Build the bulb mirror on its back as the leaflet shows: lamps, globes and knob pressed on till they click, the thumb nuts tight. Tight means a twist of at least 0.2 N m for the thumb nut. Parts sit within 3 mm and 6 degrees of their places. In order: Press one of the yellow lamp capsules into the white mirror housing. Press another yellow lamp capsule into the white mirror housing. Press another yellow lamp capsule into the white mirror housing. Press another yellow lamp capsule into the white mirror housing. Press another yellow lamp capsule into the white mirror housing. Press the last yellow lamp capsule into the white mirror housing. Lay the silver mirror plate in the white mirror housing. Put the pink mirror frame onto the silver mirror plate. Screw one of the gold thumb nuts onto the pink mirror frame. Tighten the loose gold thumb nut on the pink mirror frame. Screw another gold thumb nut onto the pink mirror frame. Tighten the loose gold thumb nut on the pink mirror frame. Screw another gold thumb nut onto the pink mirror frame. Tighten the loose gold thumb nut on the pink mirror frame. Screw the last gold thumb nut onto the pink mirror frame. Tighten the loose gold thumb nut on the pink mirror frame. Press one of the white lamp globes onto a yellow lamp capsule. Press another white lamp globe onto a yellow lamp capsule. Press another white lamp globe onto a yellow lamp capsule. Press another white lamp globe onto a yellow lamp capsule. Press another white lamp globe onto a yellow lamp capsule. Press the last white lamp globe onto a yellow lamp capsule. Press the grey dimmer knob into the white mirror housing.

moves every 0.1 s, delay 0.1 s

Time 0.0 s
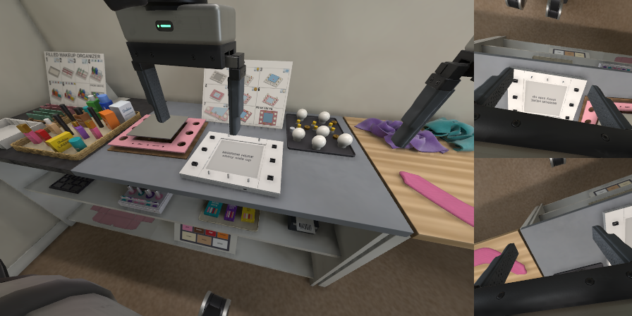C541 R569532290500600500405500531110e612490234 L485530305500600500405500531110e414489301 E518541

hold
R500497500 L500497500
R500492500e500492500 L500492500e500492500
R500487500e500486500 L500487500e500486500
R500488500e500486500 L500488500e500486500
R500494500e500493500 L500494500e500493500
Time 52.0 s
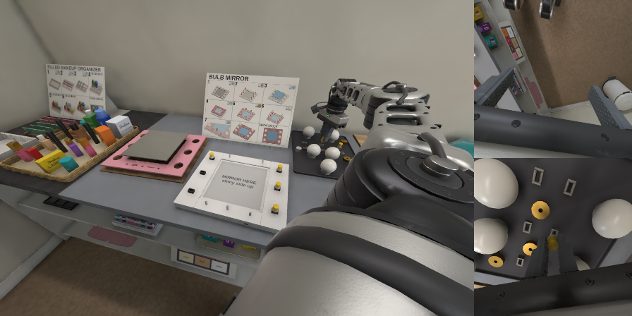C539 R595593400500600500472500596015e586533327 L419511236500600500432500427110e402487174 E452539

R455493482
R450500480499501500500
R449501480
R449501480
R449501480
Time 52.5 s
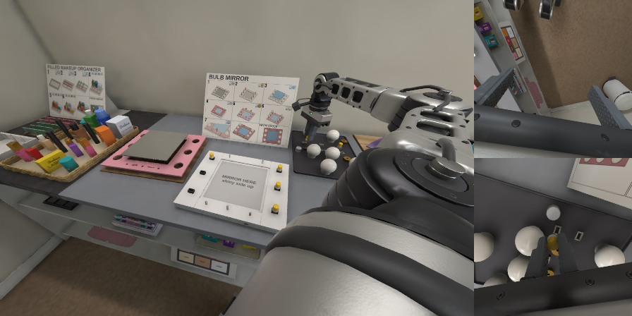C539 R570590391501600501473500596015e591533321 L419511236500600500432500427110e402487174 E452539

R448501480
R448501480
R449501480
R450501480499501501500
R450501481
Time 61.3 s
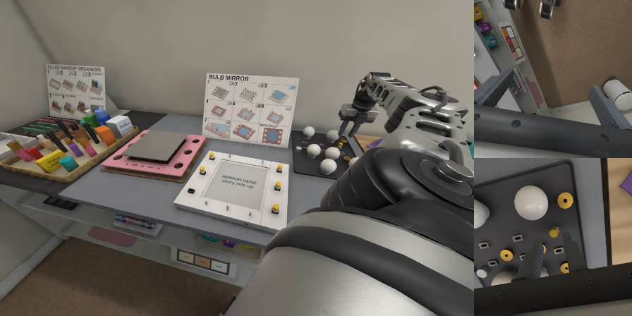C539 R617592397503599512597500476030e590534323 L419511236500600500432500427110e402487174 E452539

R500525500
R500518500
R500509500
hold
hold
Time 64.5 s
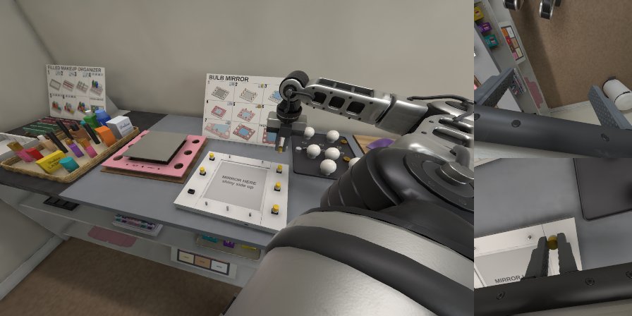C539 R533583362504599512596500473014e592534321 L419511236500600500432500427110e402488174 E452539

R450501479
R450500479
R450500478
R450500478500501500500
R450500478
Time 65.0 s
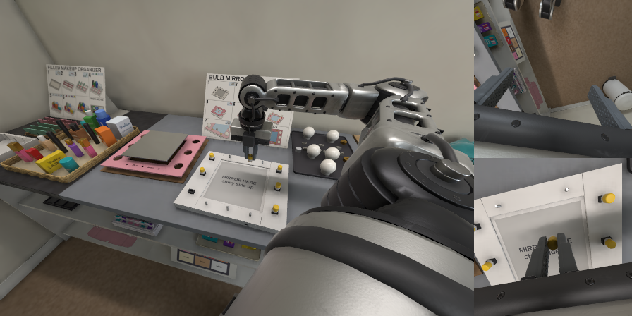C539 R506583350504599512596500473014e573531337 L419511236500600500432500427110e402488174 E452539

R449500479
R449500479e448493519
R450500478e446492514
R451501478e445493509
R453506480500501501500
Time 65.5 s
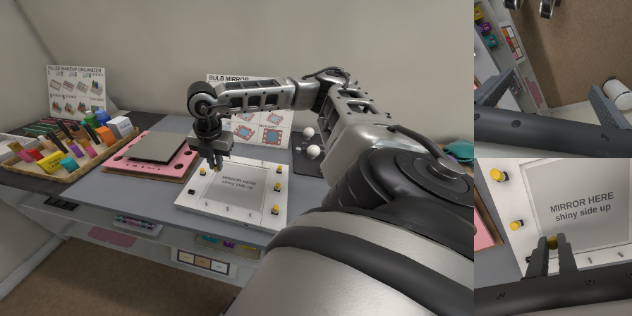C539 R479583339504599512596499472014e544527346 L419511236500600500432500427110e402488174 E452539

R458511482
R473517488
R488518495
R497512500
R500505501
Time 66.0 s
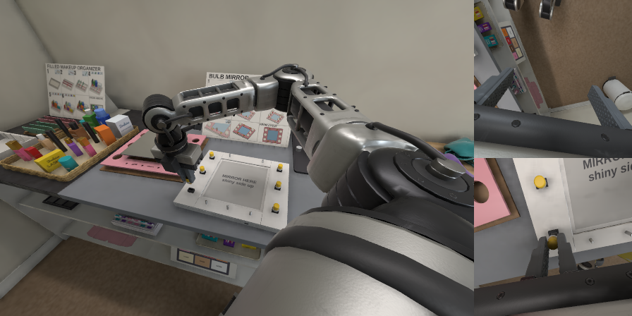C539 R464589333504599512596500472014e531528347 L419510236500600500432500427110e403487174 E452539

R501501500
R501500500
R500501500
R500506499
R500512498
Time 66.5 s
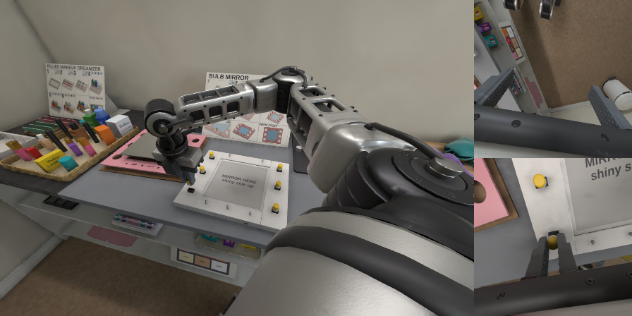C539 R464590333503599512596500472014e531529347 L419510236500600500432500427110e403487174 E452539

R500515498
R501516499
R500516500
R500515500
R501516500
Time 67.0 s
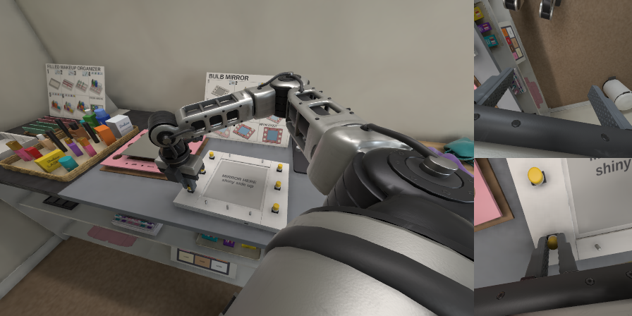C539 R464596333503599513596501472014e530531347 L419510236500600500432500427110e402487174 E452539

R501514500
R501508500
R501502500
R501499500
R501497500
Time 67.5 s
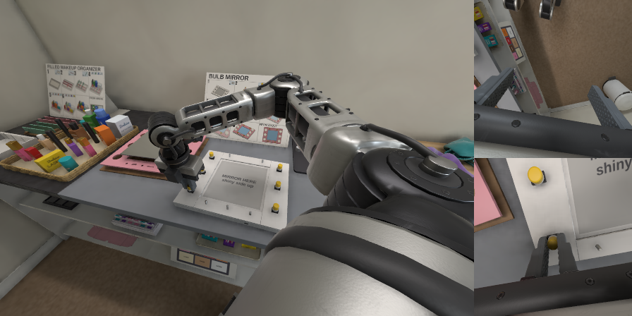C539 R464595332503599512596501472014e530531347 L419510236500600500432500427110e403487174 E452539

hold
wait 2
R500498500500500499516
hold
R500499500
hold
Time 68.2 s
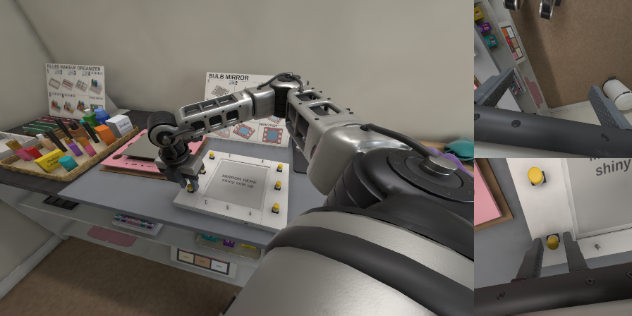C539 R464595332504599512596500472030e530531347 L419510236500600500432500427110e403487174 E452539

hold
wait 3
R500490500
R500481501499497500500
R499478507499486497500
R498481513498473493500e495486499
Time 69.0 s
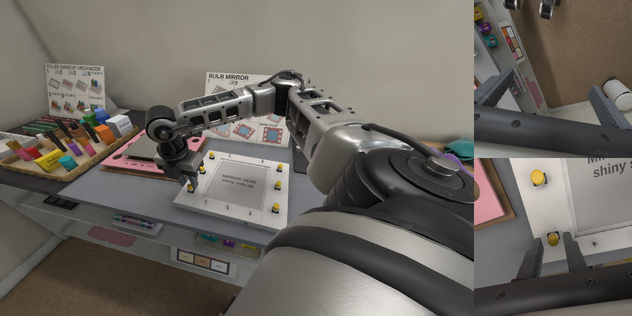C539 R464590333504599512597499476030e530529347 L419510236500600500432500427110e403487174 E452539

R496488517498464490500e488489498
R495496520500460489500
R496500521502459488500
R495499522504458489500
R495499523505458489500
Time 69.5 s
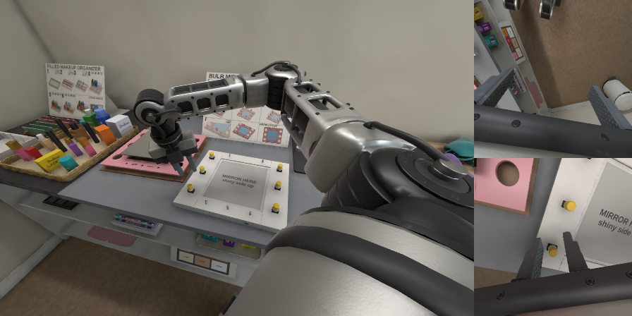C539 R462586342514597518589480542030e524525346 L419510236500600500432500427110e403487174 E452539

R494499523506458490500
R493499523508458492500
R492499523510457493500e504492500
R491499523511457495500
R490499522511458497500
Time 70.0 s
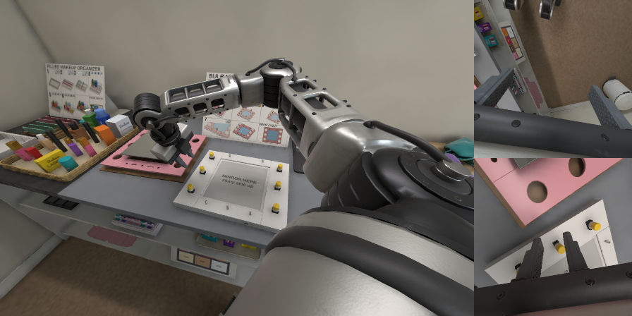C539 R458586355507591541530459586030e525523346 L419510236500600500432500427110e403487174 E452539

R490499522511458498500
R489498521512458500500
R488499520512458502500
R488499518511457503500
R488498517510457505500e537505498
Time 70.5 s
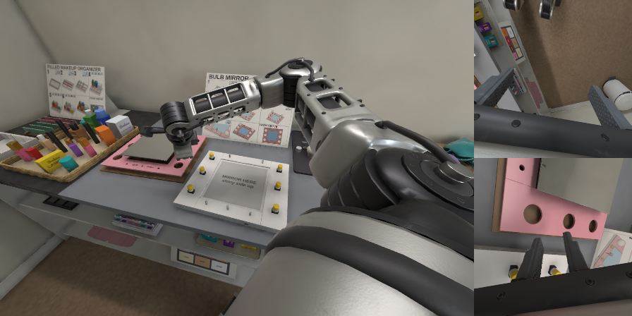C539 R452585366470581551465441573030e541525346 L419510236500600500432500427110e402487174 E452539

R488498516509459507500e534502496
R491499513507465507500
R493499509504472506500
R493497507503476506500e509496498
R495499507503478505500
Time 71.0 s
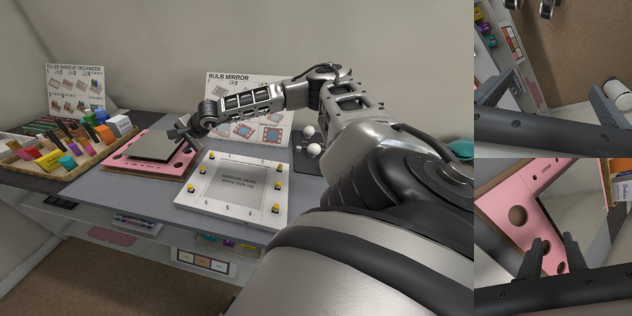C539 R447584373433569527437428528030e552526345 L419510236500600500432500427110e403487174 E452539

R495499507503480505500
R497499505502486504500
hold
hold
hold
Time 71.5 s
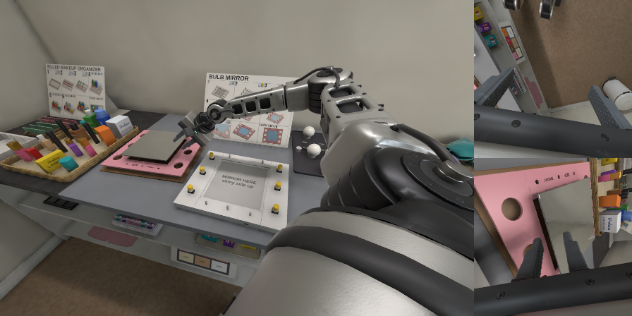C539 R446584375425565515437424513030e552528345 L419510236500600500432500427110e402487174 E452539

hold
R493505501500499500500
R487510502
R482514503
R481514504501500500500
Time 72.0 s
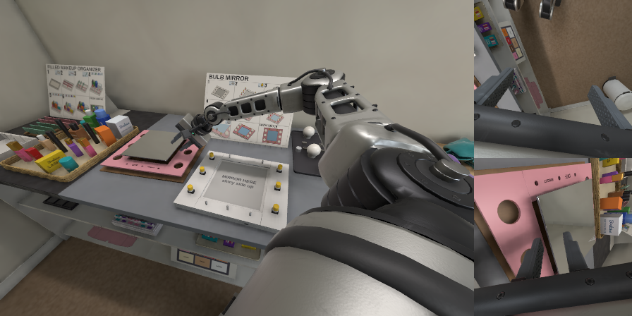C539 R441588376425565514437424512030e547529346 L419510236500600500432500427110e402487174 E452539

R483513503
R487511502
R490509502
R491508502
R494505501
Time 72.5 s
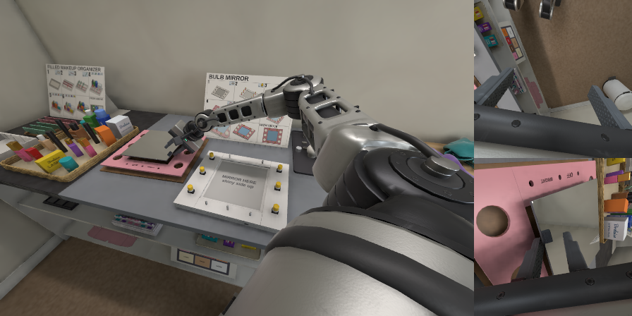C539 R434593378425564514437424512030e539532347 L419510236500600500432500427110e402487174 E452539

R498502500
hold
R501500500500500500470
R500500500
hold
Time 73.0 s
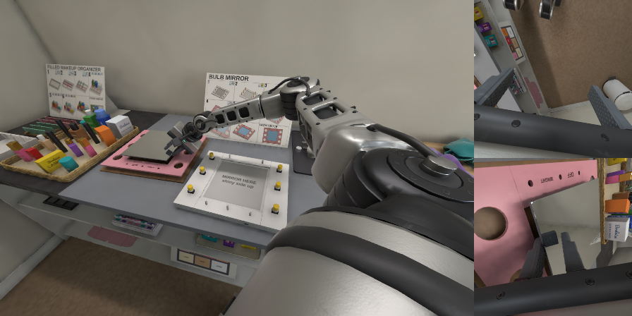C539 R433593378424563515438423512018e538533347 L419510236500600500432500427110e402487174 E452539

hold
hold
hold
R502496500499500497500
R502486500
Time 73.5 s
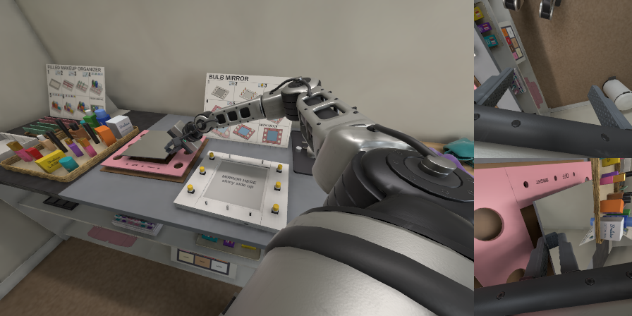C539 R433591378423562515439421511015e539533347 L419510236500600500432500427110e402487174 E452539

R502476500e500484500
R502471500e502481499
R502468500
R503468500
R502467500
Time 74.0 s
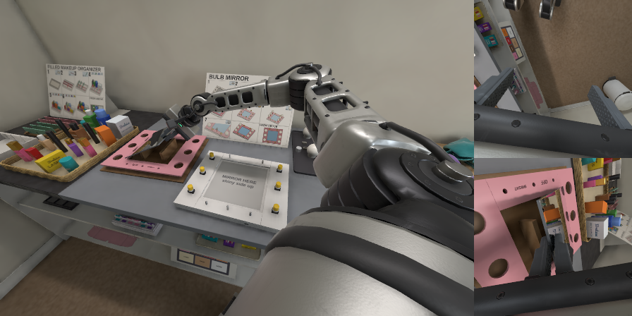C539 R433575378423563515439422512006e542525346 L419510236500600500432500427110e403487174 E452539

R501465500
R501463499
R501461497
R504466483501496499500
R510478466500493499500e516489496
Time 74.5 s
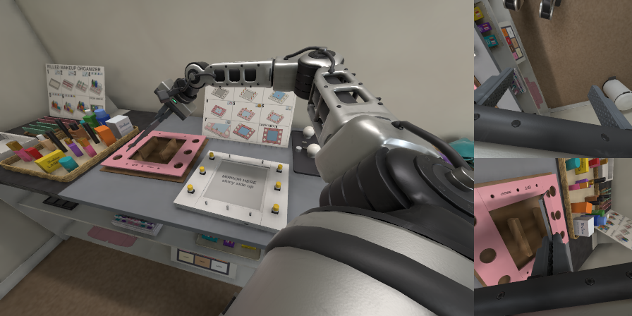C539 R434556375425565513436424511003e544519345 L419510236500600500432500427110e403487174 E452539

R514489454500490499500e523492495
R516496448500489498500
R517500446500488498500
R517500445500488499500
R517500445500488499500
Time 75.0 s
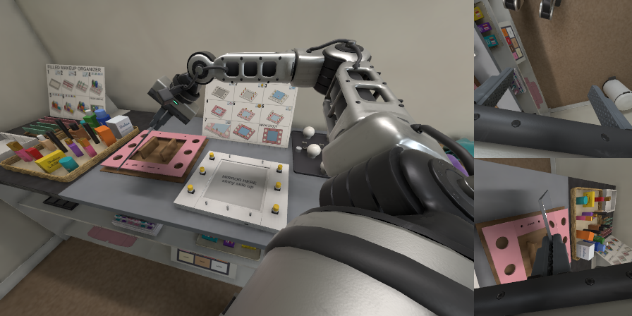C539 R444554345427568497432427497003e555517343 L419511236500600500432500427110e402488174 E452539

R517500445500488498500
R517501446500488498500
R516500449500489499500e508497496
R513500460500491499500
R509500473500494499500
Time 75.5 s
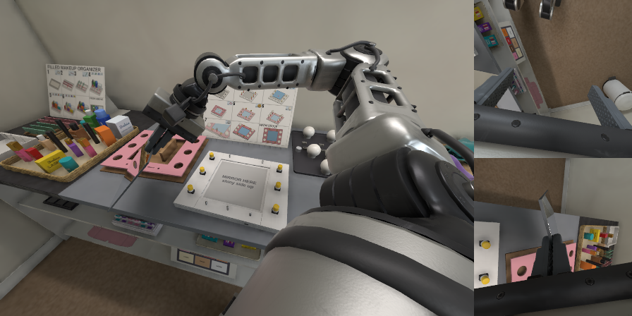C539 R451554321431571485431429484003e560517341 L419511236500600500432500427110e402488174 E452539

R504500487
hold
hold
hold
B500500496
B500500487
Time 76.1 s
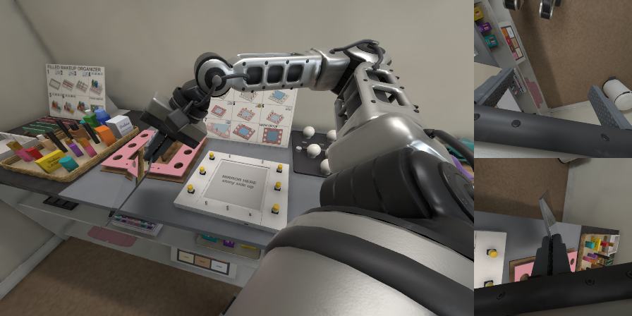C539 R452554318432571483431430483003e560517341 L419511236500600500432500427110e402487174 E452539

B500500473
B500500458
R501499501 L500500501 B500500445
R501499501500500501500 B500500436
R501499500 L501500501 B500500430
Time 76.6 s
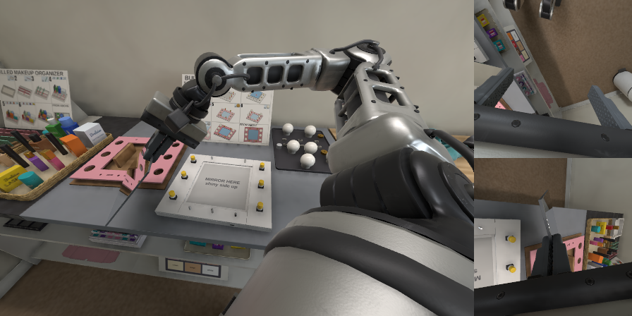C539 R452554318432571483431429483003e561517341 L419511236500600500432500427110e402487174 E452539

B500500427
B500500427
B500500429
B500500435
B500500445
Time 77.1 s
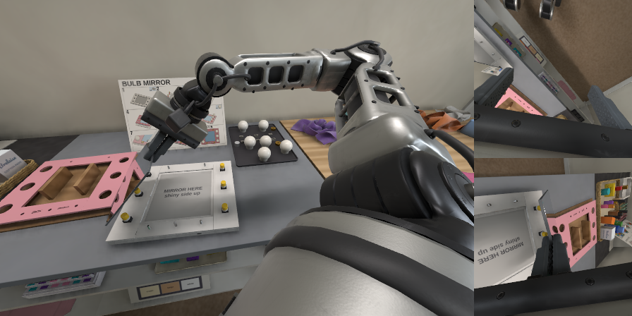C539 R452554318431571483431429483003e561517341 L419510236500600500432500427110e402487174 E452539

B500500457
L499500499 B500500470
B500500484
R499500499 L500500499
L500500499
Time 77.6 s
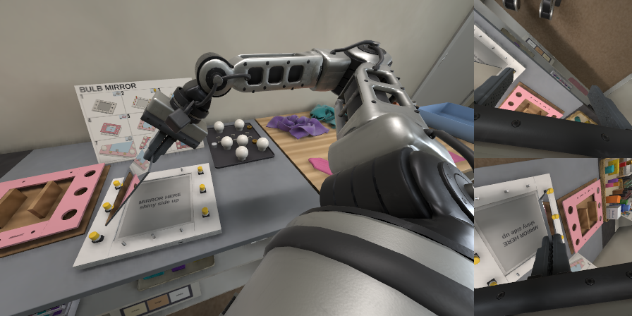C539 R452554318431571483431429483003e561517341 L419510236500600500432500427110e402487174 E452539

hold
hold
R500501500
R500508499
R500516497501501501500
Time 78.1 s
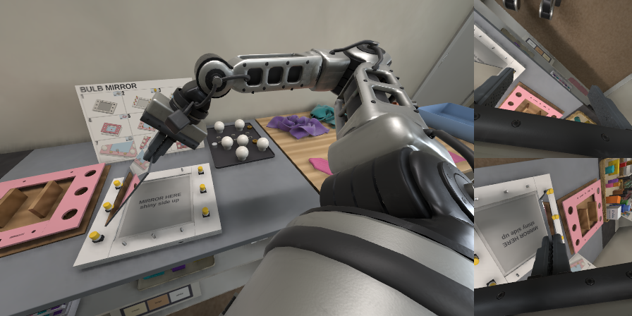C539 R452556318431571483431429483003e560517341 L419510236500600500432500427110e402487174 E452539

R500523497502502501500
R499525497502502501500
R499523497
R500518497
R501512497
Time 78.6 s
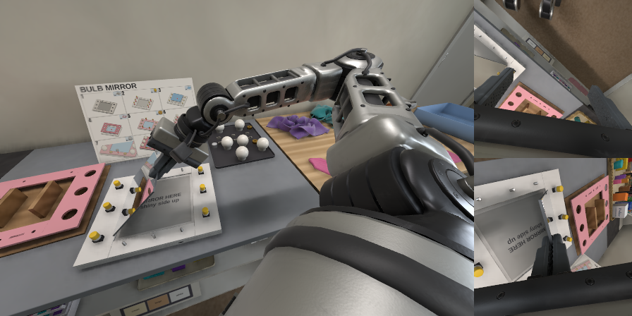C539 R452568316430570486432429483003e559520342 L419510236500600500432500427110e402487174 E452539

R500507498
R499503499
R499501500
R498501501499499500500
R498501503498498500500
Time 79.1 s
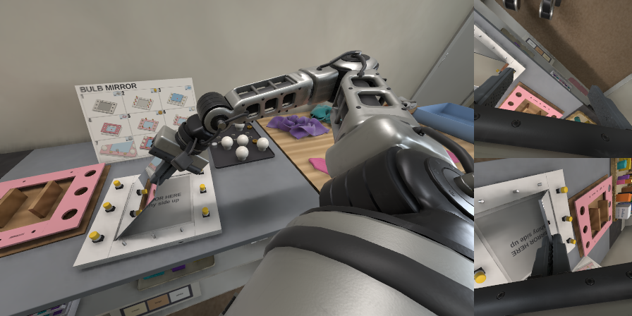C539 R451570316431571485431429483003e558521342 L419510236500600500432500427110e402487174 E452539

R498501504
R498500503499499500500
hold
R500500501500499500517
hold
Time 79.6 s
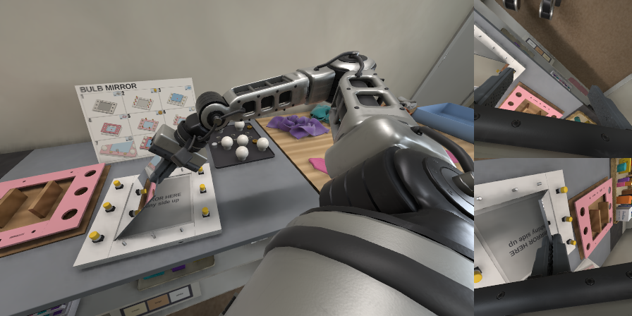C539 R450570317431571482432429483018e558521343 L419510236500600500432500427110e402487174 E452539

hold
hold
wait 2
R501504500501501497524
R502509501502501494540e491492501
R504516501503500490540
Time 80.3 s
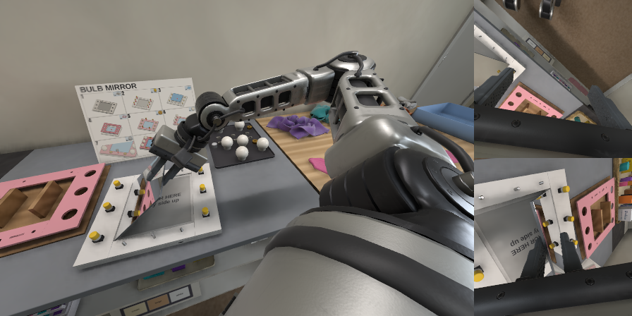C539 R451572317434574484429432482054e556520343 L419510236500600500432500427110e402487174 E452539

R505523502504500487526
R506528501504500484500
R506529501504500483500
R505530501504500483500
R505531501504500483500
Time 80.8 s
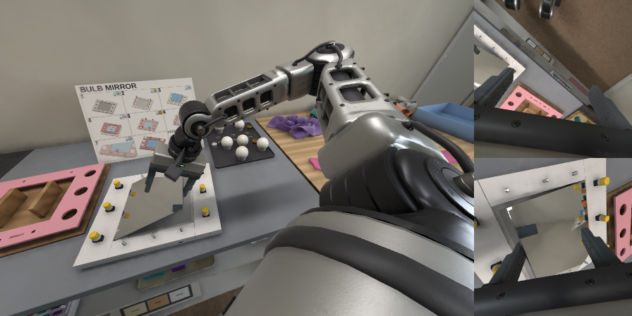C539 R454586318458590489413457478080e543517345 L419510236500600500432500427110e402487174 E452539

R504528501504500486500
R503524501503500490500e477498500
R502515501502500495500
R502506501
R503501501
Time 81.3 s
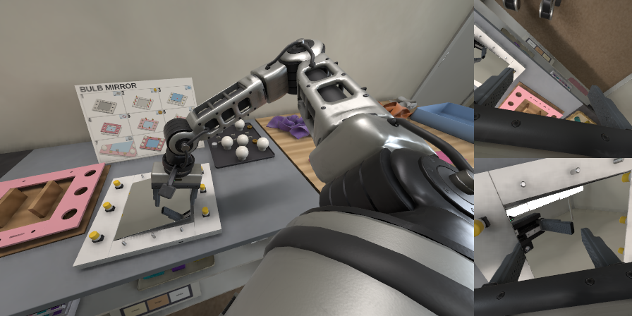C539 R456596319473596494407472476080e534516345 L419510236500600500432500427110e403487174 E452539

R505500501
R505499501500500499500
R505496501
R503484500
R501473500
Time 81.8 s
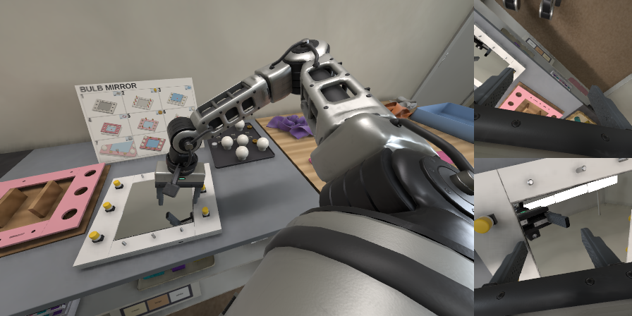C539 R458594319474596493407473477080e537515345 L419510236500600500432500427110e402487174 E452539

R500472500
R500478500
R500487500
hold
hold
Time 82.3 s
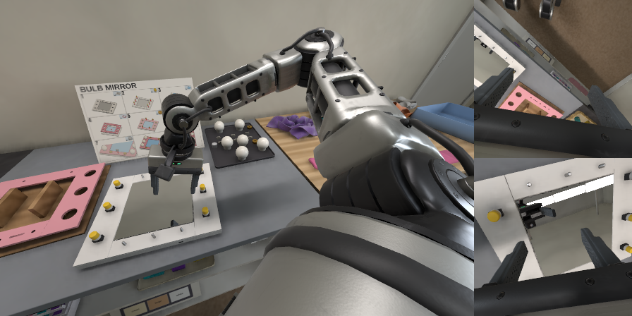C539 R458584319474596493407473476080e539512344 L419510236500600500432500427110e402487174 E452539

hold
B500500503
B500500512
B500500525
R499500499 B500500538
L500500499 B500500550
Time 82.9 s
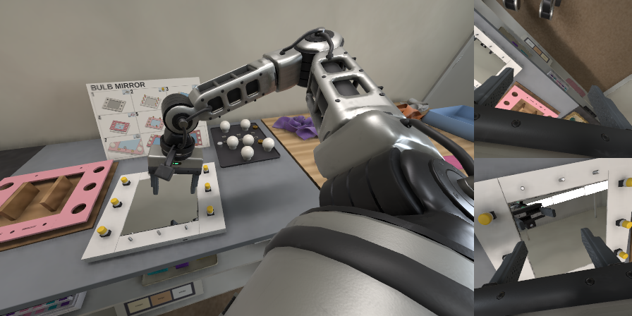C539 R458584319474596493407473476080e541512343 L419510236500600500432500427110e402487176 E452539

B500500560
R499500500 L500500499 B500500568
B500500573
B500500576
B500500577
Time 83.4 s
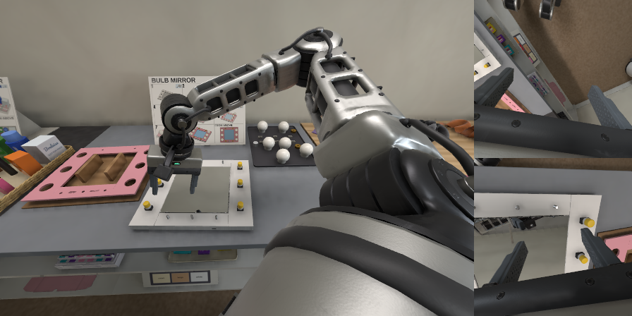C539 R458584319474596493407473476080e542512343 L419510236500600500432500427110e401488177 E452539

B500500576
B500500571
B500500564
L500500500 B500500556
B500500546
